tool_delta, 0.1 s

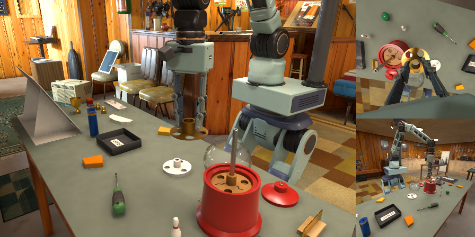R 26 235 608, 0 100 0, -91 0 41, 37. Base. Camera 486, 0 36 93, 100 0 0

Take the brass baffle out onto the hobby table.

R496534548499500500463 B500500500
